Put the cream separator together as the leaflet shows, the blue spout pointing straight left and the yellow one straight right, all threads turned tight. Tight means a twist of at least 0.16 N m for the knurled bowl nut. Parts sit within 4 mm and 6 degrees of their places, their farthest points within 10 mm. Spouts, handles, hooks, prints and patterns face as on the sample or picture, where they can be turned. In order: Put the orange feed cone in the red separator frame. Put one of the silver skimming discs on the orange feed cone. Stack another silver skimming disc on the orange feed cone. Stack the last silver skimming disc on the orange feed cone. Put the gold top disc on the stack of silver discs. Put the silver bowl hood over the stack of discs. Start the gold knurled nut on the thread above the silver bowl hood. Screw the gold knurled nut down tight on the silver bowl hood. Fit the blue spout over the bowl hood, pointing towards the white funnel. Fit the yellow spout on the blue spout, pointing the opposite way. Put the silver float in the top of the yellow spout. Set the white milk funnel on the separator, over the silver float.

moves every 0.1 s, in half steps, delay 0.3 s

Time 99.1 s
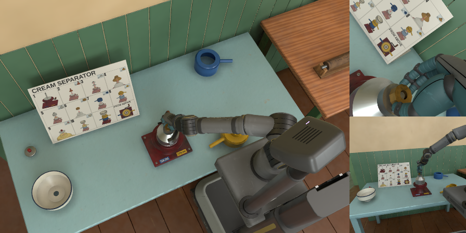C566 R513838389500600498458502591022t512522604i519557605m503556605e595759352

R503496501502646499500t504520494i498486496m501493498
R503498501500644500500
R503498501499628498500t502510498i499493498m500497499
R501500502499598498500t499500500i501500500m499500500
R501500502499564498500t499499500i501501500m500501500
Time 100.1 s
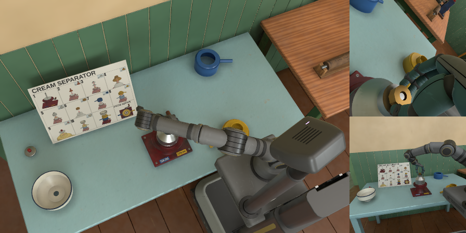C566 R513838389500600500592500540027t511518604i519558605m503557605e565783354

R503500501500496500500i499502500
R503500501500478500500
R501498502500452500500
R501498502500416500500
R501498502500388500500
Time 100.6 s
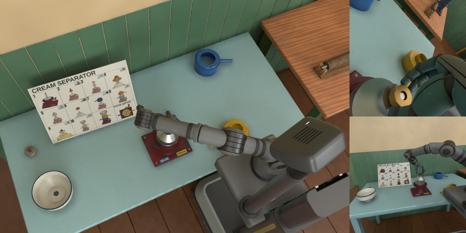C566 R513839389500600500592500540034t512516604i518562605m503562605e565782353

R502498499500368500500
R502498499500360500500
R502498499500358500500
R502500499500356500500
R502500499500356500500
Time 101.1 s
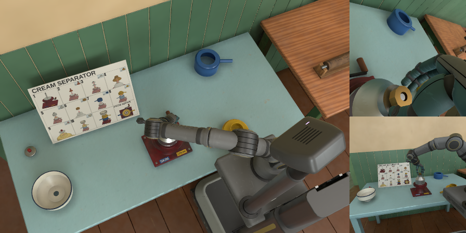C566 R513839389499600500548501588034t512516604i518562605m503562605e579768348

R502500499500358500500
R502500499500368500500
R502500499498380501500
R502498499499392503500
R501496502501404502500
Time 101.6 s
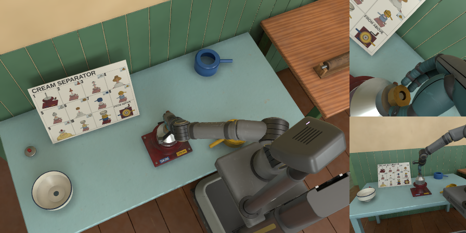C566 R513839389501600499444501583034t512516604i518562605m503562605e599757355

R500496506501412504500e515498533
R500498506501416502500
R499498507501410502500
R497496503501400502500e485510549
R496496501499390503500
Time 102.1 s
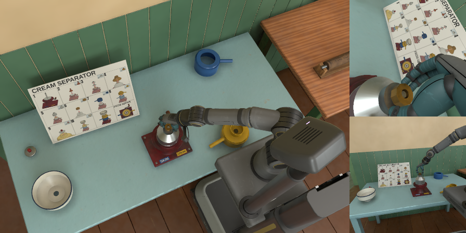C566 R514839389502600499406502534034t512516604i518563605m503562605e605756361

R498494501497378503500
R498496501497366503500
R500498500497358503500
R501500504498362501500t500504500i500496500m500496500
R504500505498384501500t500505500i500495500m500495500
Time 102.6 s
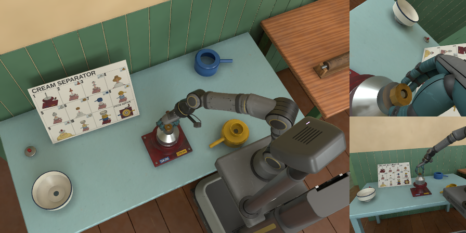C566 R513839389502600501407502463034t512516604i518563605m503562605e599759373

R504500505500418500500t500505500i500495500m500495500
R503500503500474500500t500504500i500495500m500495500
R503498501500530500500t500504500i500499500m500495500
R503498501500582500500t500501500i500498500m500499500
R503500501500616500500t501509498i500493498m501498499
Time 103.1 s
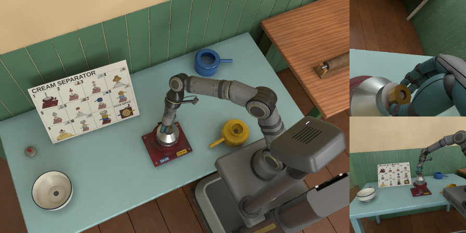C566 R513839389500600501464501407025t513520604i518559606m503557605e588769384

R503500501500636500500t502517495i500488496m501495497
R503500503500640500500t503521494i499486496m500494498
R503498503500632500500t504521493m500494498
R503498503501622502500
R503498501501608502500i500485496
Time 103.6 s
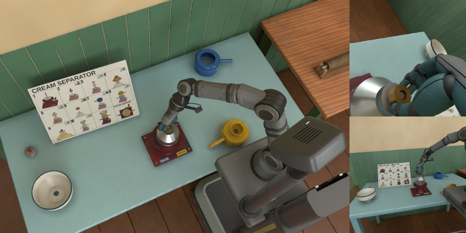C566 R513839389501600501415501447022t511521604i518557605m504556605e599759373

R502498499501596502500i500485495e516490448
R500498500499586503500
R499498498501584502500
R500498500501592502500e485502463
R500498500503600501500
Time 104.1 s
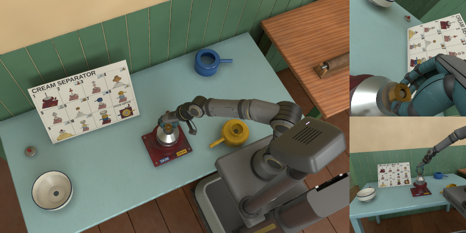C566 R513839389502600499404502529022t513523604i518558605m503556605e605756362

R498496501503612501500
R499496503504624500500
R499496503504636500500e416536447
R499496503504642500500
R499496503504646499500
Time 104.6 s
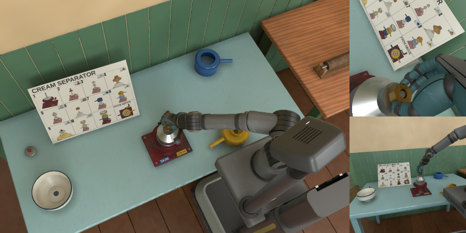C566 R514839389501600497439502579022t512522604i518558605m503556605e599757355

R501496502502646499500
R501496502501646497500
R501496502501646497500
R501498502501634497500t503513497i499492498m500497499
R500498500501606497500t501502500i500499500m500499500
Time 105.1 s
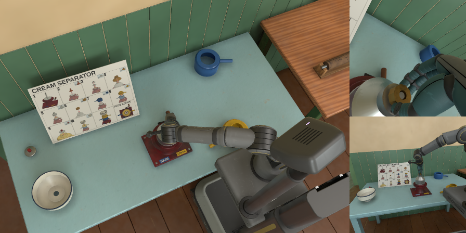C566 R513839389499600499533501594022t511521604i518556605m503555605e579769347

R502498499499572498500t500499500i500501500m500501500
R502498499499540498500t501499500i500501500m500501500
Rt501498500i500502500m500502500
Rt501498500i500502500m500502500
R501500502500502500500t501495500i500505500m500506500
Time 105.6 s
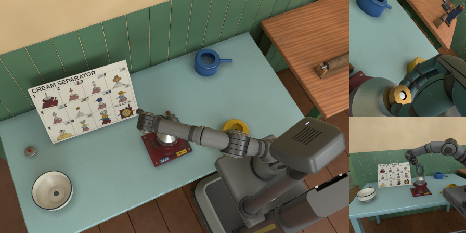C566 R513839389499600500590501544025t511519604i518558605m503557606e565782352

Rt501497500i500504500
Ri500502500
R501498502500498500500t501500500
R501498502500482500500
R503498501500458500500
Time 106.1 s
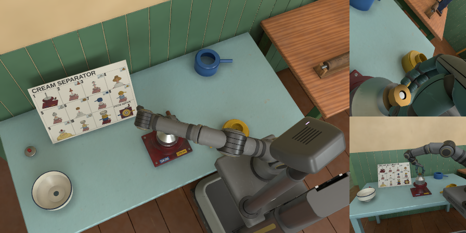C566 R513839389500600500592500539035t512515604i518563605m503562606e565783353

R503498501500424500500
R503498501500394500500
R503498501500372500500
R502498499500362500500
R502500499500358500500
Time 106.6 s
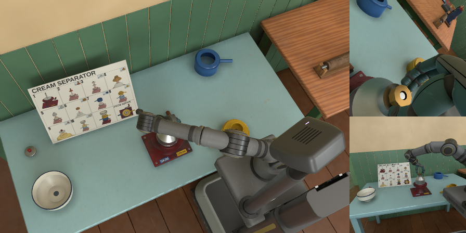C566 R513839389499600500573500568035t513515604i518563605m503563606e570777349

R500500500500356500500
R500500500500356500500
R502500499500358500500
R502500499500366500500
R501500497498378501500
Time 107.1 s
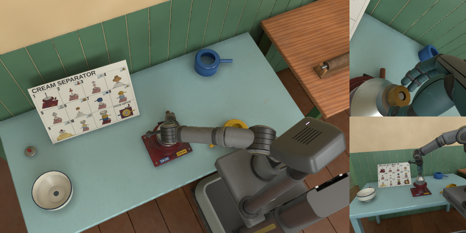C566 R513839389500600499494501600035t513515604i518563605m503563606e591761350

R502500499499390503500
R501498502499402503500
R500496506501410502500e518496534
R500496506501416502500
R500496506501412502500
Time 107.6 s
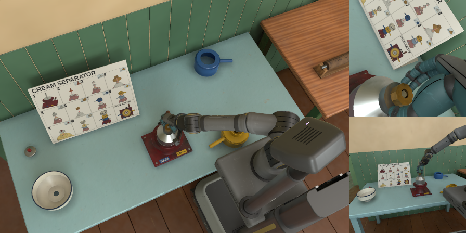C566 R514839388502600498419502558035t513515604i518563605m503563606e604756358

R499498503501402502500e487508548
R496496501499392503500
R496494501497380503500
R498494501497368503500
R501498502497360503500
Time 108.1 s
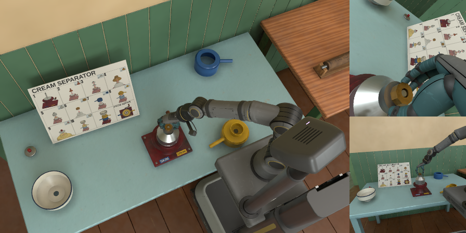C566 R514839389503600501400503492035t513515604i518563605m503563606e603757366

R501498504499362503500t500503500i499497500m500497500
R501500504498380501500t500505500i499495500m500494500
R503500503498408501500i500495500
R503500503498462501500t500501500i500495500m500494500
R503500501500518500500t500498500i500495500m500494500
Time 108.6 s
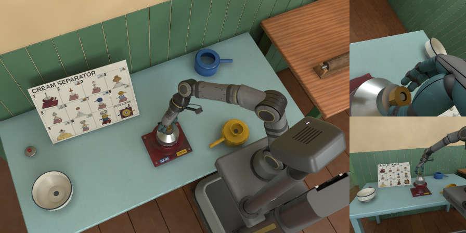C566 R513839389501600501440501420032t513517604i518561605m503562606e591765381

R503500501500574500500t500498500i500500499m500494500
R503500501500612500500t500505499i500497499m500498499
R503500503500634500500t501514498i500492498m500497498
R504498505500642500500t502522495i499487497m501494497
R503498503500634500500t502522494i499487496m501493497
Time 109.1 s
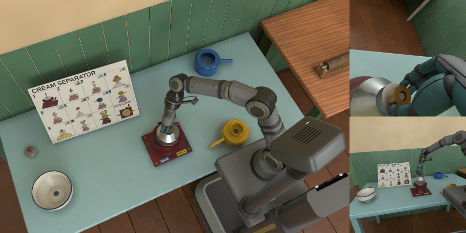C566 R513839388500600500444501417026t513517604i518557605m503554606e593764380

R503500503500622500500t503522493i499485495m501491496
R505500502501610502500
R505498502501598502500e518490448
R504498500501588502500t503520494i500484495
R502498499499584503500
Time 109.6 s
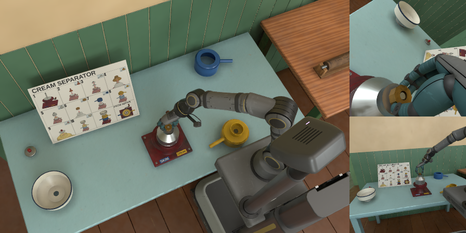C566 R513839389502600500400502493022t512521604i517556605m504555605e604756366

R502498499501588502500e489500461
R502498499501598502500
R502498499503608501500
R503498501503624501500
R501496502504634500500
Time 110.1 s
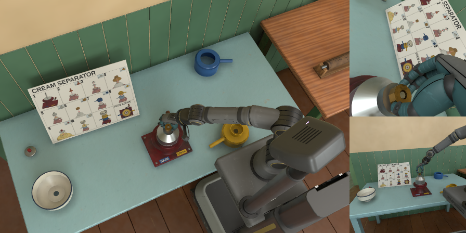C566 R513839389501600498415502553022t513521604i519557605m504556605e603756358

R501496502504642500500e407546445
R502496499504646500500
R502496499503646501500
R502498499502646499500
R502498499500646500500
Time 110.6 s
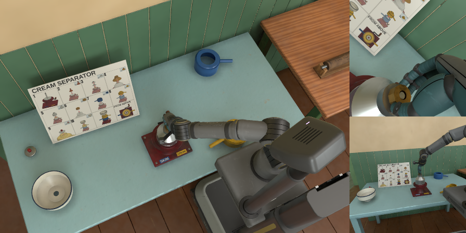C566 R513839389500600499487501599022t513520604i519555605m504555605e588762349

R500498500500642500500t503517495i498489496m500494498
R500498500500616500500t501506499i499496499m500498499
R500500500499584498500t500499500i501500500m500501500
R500500500499548498500t500499500i501501500
R501500502499524498500t500498500i500501500m500501500
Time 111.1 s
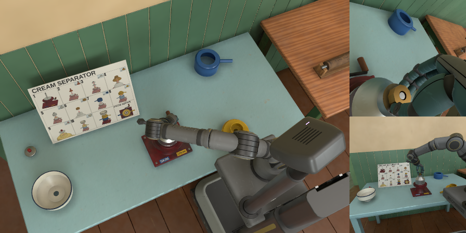C566 R513839389499600500582501558023t512520604i518556605m504555605e568779350

Rt501498500i500502500m500502500
Rt501495500i500505500m500506500
Rt501496500i499505500
Rt500499500
hold
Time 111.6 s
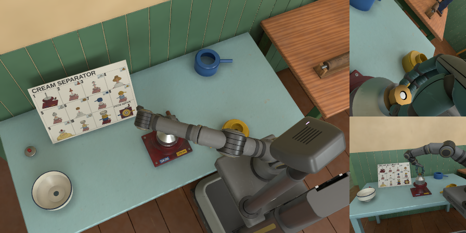C566 R513839389500600500592500539030t512516605i519560606m504559606e565784353

R501498502500488500500t500501500
R501498502500468500500
R500498500500436500500
R503498501500402500500
R503498501500376500500
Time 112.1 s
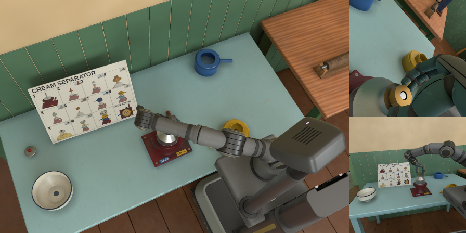C566 R513839389500600500590500544035t513515605i518563606m504563606e565783352

R503498501500362500500
R502500499500358500500
R502500499500358500500
R502500499500358500500
R502500499500358500500
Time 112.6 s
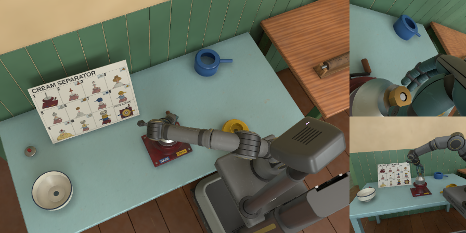C566 R513839390500600500539500592035t513515605i518563606m504563606e581767347

R501500497498362501500
R502500499498374501500
R502498499499384503500
R501498502499398503500
R500496504501408502500
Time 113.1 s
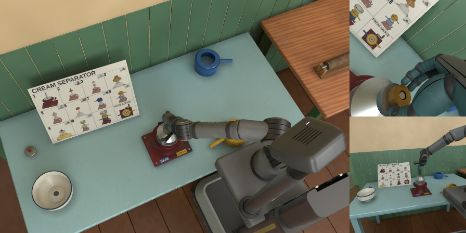C566 R513839389501600499438502578035t513515605i518563606m504563606e600757355

R499496507501416502500e510500537
R500498504501414502500
R500498504501406502500
R499496503499396503500e481512555
R496494501497382503500
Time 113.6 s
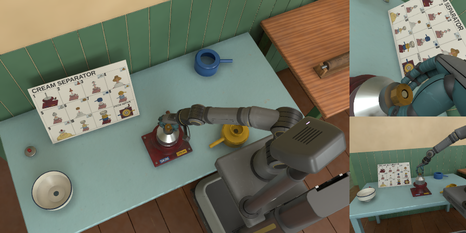C566 R514840389502600499403502525035t513515605i518563606m504563606e604756362

R498494501497370503500
R499496503497362503500
R501498504497358503500t500501500i500498500m500498500
R502500506499374503500t500505500i500494500m500494500
R504500505498396501500t500505500
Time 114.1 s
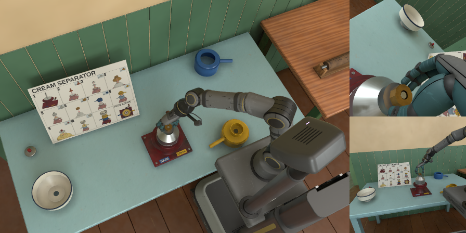C566 R513839389502600501411502454035t513515605i518563606m504563606e597760374

R503500503500446500500t500505500i500494500m500494500
R503500501500500500500t500505500m500494500
R503500501500558500500t500499500i500499500m500494500
R503500501500602500500t500506499i499494499m500498499
R503500501500630500500t501514496i499490497m500496497
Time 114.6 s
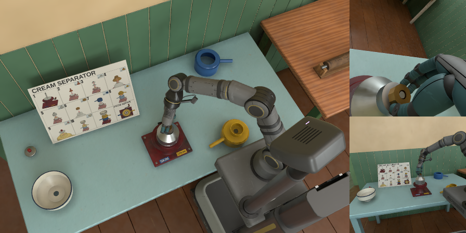C566 R513839389500600501462501408025t513520605i518558606m504556606e588768384

R503500503500642500500t502522493i499486496m500495497
R503498503500636500500t503523492i500486495m500494497
R505498502500624500500t504523492i499485495m500493497
R503498503501612502500t504522493i499485495
R503498501501600502500i499484495m500492497e519488445
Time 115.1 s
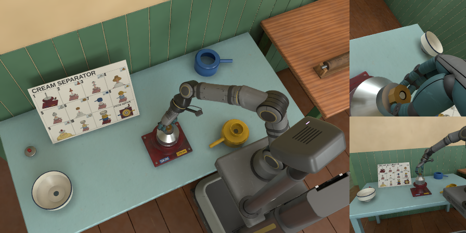C566 R513839389501600500410501457022t511521604i518556606m504555605e600759371

R502498499501590502500
R502498499501584502500
R502498499501584502500e492500464
R500498500501592502500
R500498500503600501500
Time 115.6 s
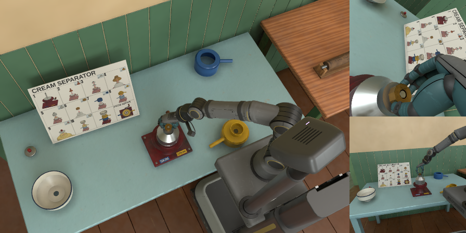C566 R513839389502600499404502529022t512522604i518557606m503555605e604756361

R501496502504612500500
R499496503504626500500
R499496503504638500500
R501496502502644499500
R501496502502646499500
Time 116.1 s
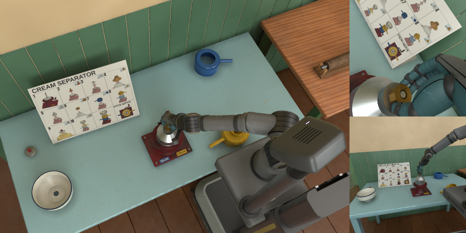C566 R513839389500600498451502587022t512522604i518557606m503555605e598758354

R500496500502646499500
R500498500502646499500
R500498500501646497500t505521493i499486495m500494498
R500498500501626497500t503510498i499493498m500497499
R500498500499596498500t500499500i501500500m500499500
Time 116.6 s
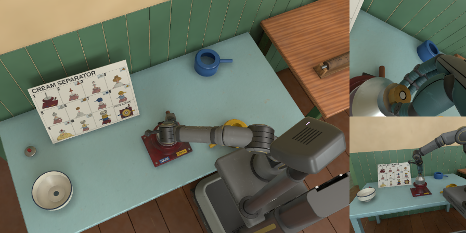C566 R513839389499600499548501587022t511521604i518556605m503555605e577770349

R502498499499562498500i500501500m500501500
Rt500498500i500501500m500501500
Rt501498500i500502500m500502500
Rt501497500i500503500m500503500
Rt501496500i500505500m500506500
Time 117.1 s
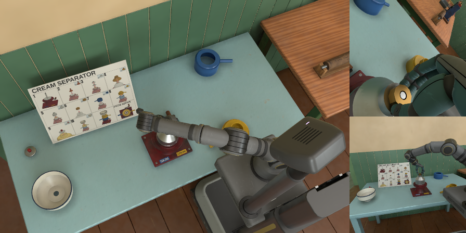C566 R513839389499600500591501542026t510519604i518558606m503557606e565782354

R501498502t501497500
Rt501499500i500502500
hold
R501500502500496500500
R501500502500476500500
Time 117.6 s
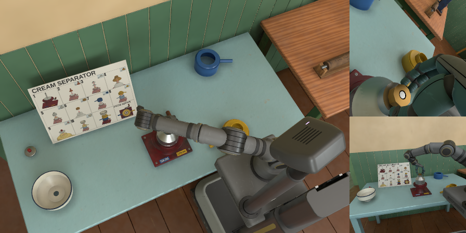C566 R513839389500600500592500539035t512515604i518563606m503563606e565783354

R501500502500450500500
R503498501500414500500e550444458
R503498501500386500500
R503498501500366500500
R503498501500360500500
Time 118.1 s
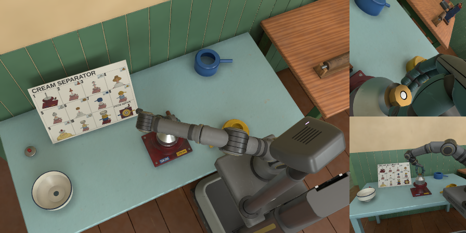C566 R513839389500600500581500559035t512515604i518563606m503563606e568779351

R502498499500356500500
R502500499500356500500
R501500497500356500500
R501500497500360500500
R502500499501370502500
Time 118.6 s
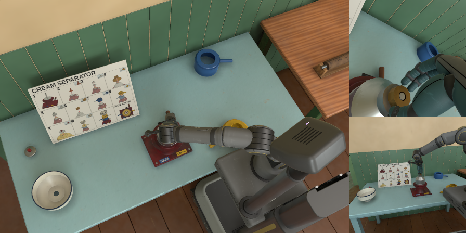C566 R513839389500600499498501600035t512515604i518563606m503563606e588762349

R502500499498382501500
R501498502499394503500
R500496504499404503500
R500496506501412502500e514498535
R500496506501414502500
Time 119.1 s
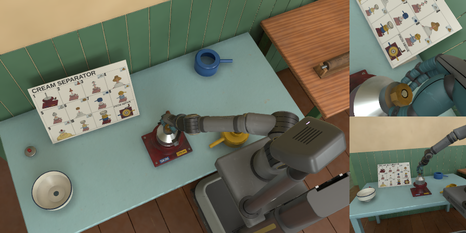C566 R514840388502600499420502561035t512515604i518563606m503563606e603756358

R500498504501410502500e497506546
R498496501499400503500
R496496501499390503500
R496496501497376503500
R498496501497364503500
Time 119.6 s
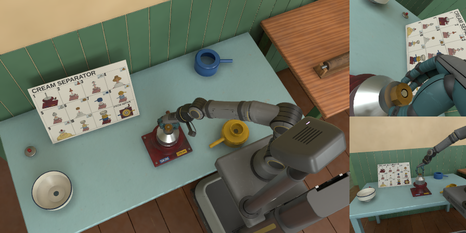C566 R514840389502600500400502502035t512515604i518563606m503563606e604756365

R501498502497358503500
R501498504499364503500t501505500i500494500m500495500
R504500505498386501500m500494500
R504500505500424500500t500505500i500493500m500494500
R503500503500480500500t500499500i500493500m500494500
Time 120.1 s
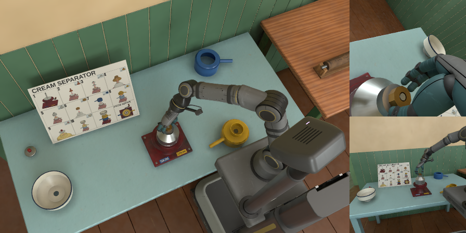C566 R513839389500600501444501417031t513517604i518560606m503561606e593764380

R503500501500536500500i500498500m500494500
R503500501500586500500m500494500
R503500503500620500500t500507499i499492498m501498499
R503500503500638500500t501516496i499487496m501496497
R504500505500642500500t502524493i499483494m501493496
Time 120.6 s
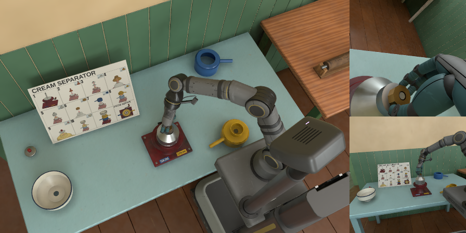C566 R513839389500600500447501415026t513517605i518557606m503554606e591766382

R506498504500632500500
R506498504500620500500
R505498502501606502500t504521494m500492497
R505498502501596502500e516490448
R504498500500588504500
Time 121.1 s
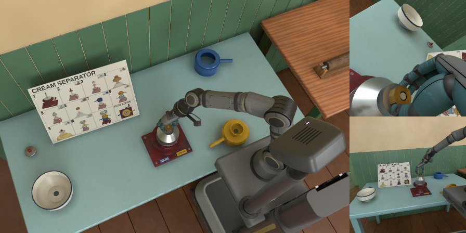C566 R513839389502600500400502497022t511520604i519555606m504555605e603757368

R504498499499586503500
R504498499499592503500e486500460
R503498501501602502500
R503498501503614501500
R503496501505628502500
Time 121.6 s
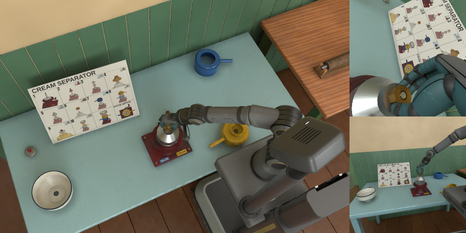C566 R513839389502600498414502550022t512521604i519556606m503555605e604756360

R503496501505638502500
R503496501503644501500
R502498499503646501500
R502498499501646502500
R502498499500646500500
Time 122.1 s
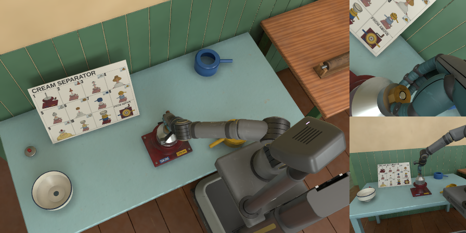C566 R513839389500600499483501599022t512520604i519555606m503554605e591761351

R502498499500646500500t504521494
R502498499500634500500t503513497i499489497m500495498
R500498500500606500500t500502500i500498500m500499500
R500500500500572500500t500499500i500501500m500501500
R500500500500540500500t500499500i500501500m500501500
